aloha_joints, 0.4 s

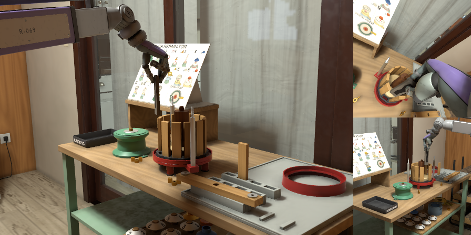R joints -21 96 110 -24 -67 41, 709 192 318, 0 -2 -100, 96 -28 0, 7, tips 15 37 122, 23 60 122, 6 59 123, -8 28 64, -17 31 57. Torso joints 696. Base. Camera -13 -948 456, 56 80 -20, 82 -58 -2
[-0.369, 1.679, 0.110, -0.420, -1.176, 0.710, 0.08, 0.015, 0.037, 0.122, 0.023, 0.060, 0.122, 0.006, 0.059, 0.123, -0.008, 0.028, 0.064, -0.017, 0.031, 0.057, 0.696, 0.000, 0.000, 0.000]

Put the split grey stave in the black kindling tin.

[-0.489, 1.672, 0.130, -0.375, -1.121, 0.413, 0.00, 0.016, 0.050, 0.116, 0.022, 0.056, 0.122, 0.005, 0.050, 0.119, -0.008, 0.029, 0.063, -0.017, 0.031, 0.058, 0.696, 0.000, 0.000, 0.000]
